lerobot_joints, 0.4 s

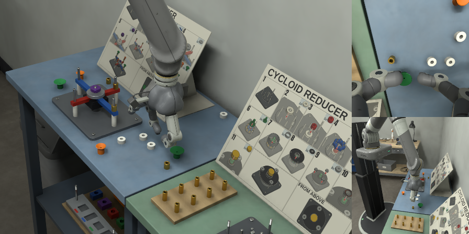R joints 18 49 4 105 -10 32 -124, 566 -117 76, -2 5 -100, -22 97 5, 23, tips 0 -25 157, 30 124 157, 0 22 160, -30 122 160. Torso joints 919. Camera 224 -1316 962, 25 80 -55, 96 -27 5
{"j1.pos": 17.6, "j2.pos": 49.2, "j3.pos": 4.1, "j4.pos": 104.9, "j5.pos": -9.9, "j6.pos": 31.9, "j7.pos": -124.1, "grip.pos": 15, "thumb_x.pos": 0.0, "thumb_y.pos": -24.7, "thumb_z.pos": 157.4, "index_x.pos": 30.3, "index_y.pos": 124.2, "index_z.pos": 156.9, "middle_x.pos": 0.0, "middle_y.pos": 21.8, "middle_z.pos": 160.0, "ring_x.pos": -30.3, "ring_y.pos": 121.5, "ring_z.pos": 159.8, "t1.pos": 919.2}

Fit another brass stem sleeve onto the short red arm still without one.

{"j1.pos": 22.0, "j2.pos": 54.1, "j3.pos": 4.7, "j4.pos": 100.6, "j5.pos": -10.9, "j6.pos": 31.0, "j7.pos": -127.3, "grip.pos": 15, "thumb_x.pos": 0.0, "thumb_y.pos": -24.0, "thumb_z.pos": 157.5, "index_x.pos": 30.3, "index_y.pos": 124.3, "index_z.pos": 156.9, "middle_x.pos": 0.0, "middle_y.pos": 22.1, "middle_z.pos": 160.2, "ring_x.pos": -30.3, "ring_y.pos": 124.0, "ring_z.pos": 157.3, "t1.pos": 919.3}
